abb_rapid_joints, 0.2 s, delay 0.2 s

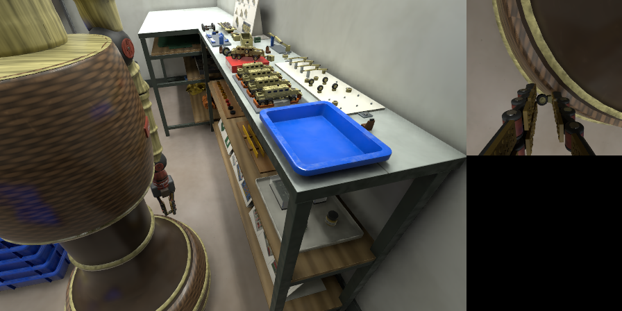R joints -63 93 77 12 42 1 95, 137 212 221, -3 -4 -100, -96 -28 4, 20. Torso joints 219. Base. Camera 303 -500 1052, 16 77 -62, 97 -23 -4
MoveAbsJ [-62.8,92.5,77.4,12.1,42.0,0.6,94.5], vmax, fine, tool0;
g_MoveTo 20.2;
Set_torso [219.3];
Set_base [0.0,0.0,0.0];

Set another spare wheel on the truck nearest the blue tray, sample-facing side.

MoveAbsJ [-62.8,89.9,80.0,12.1,42.1,0.6,94.4], vmax, fine, tool0;
g_MoveTo 15.6;
Set_base [0.1,0.0,0.0];
